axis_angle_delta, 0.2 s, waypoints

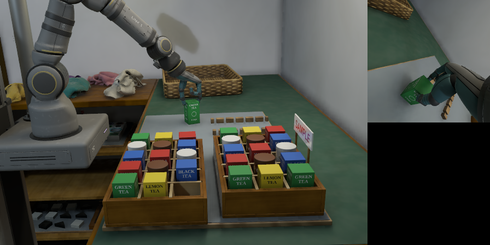R 464 190 87, 0 0 -100, 93 35 0, 24, tips 13 13 104, 12 63 105, 6 37 56. Base. Camera 476 -1046 415, -3 95 -31, 100 2 -4

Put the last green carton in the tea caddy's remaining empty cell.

position: 0.0 0.0 0.7; gripper: 0.9; thumb: 0.0 0.7 -0.1; index: 0.0 -0.8 -0.1; middle: 0.0 0.0 0.0
base: 0.0 0.0 0.0
